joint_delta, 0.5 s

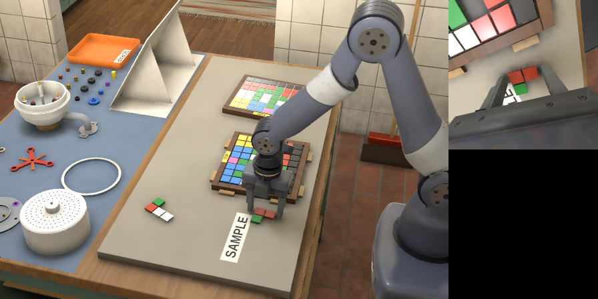R joints 2 37 104 0 39 -86, 443 -16 44, 0 -1 -100, -99 10 0, 64. Torso joints 501. Base. Camera 276 1036 1035, 20 -77 -61, -97 -25 0

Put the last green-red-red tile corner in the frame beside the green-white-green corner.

R502503496506505494484 B500500500
